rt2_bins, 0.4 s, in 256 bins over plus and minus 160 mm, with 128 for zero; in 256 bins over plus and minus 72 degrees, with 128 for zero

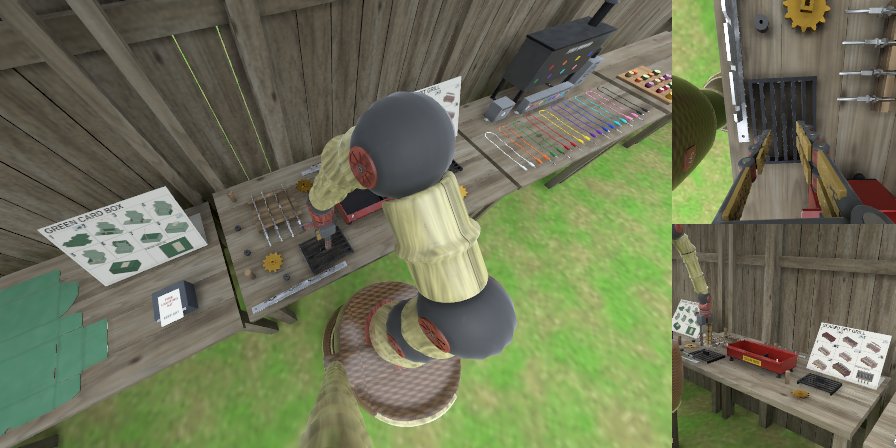R 401 157 101, 0 0 -100, 95 31 0, 40. Base. Camera 38 181 918, 46 -9 -88, -18 -98 0

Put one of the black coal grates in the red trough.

0 129 128 93 127 128 129 178 128 128 128
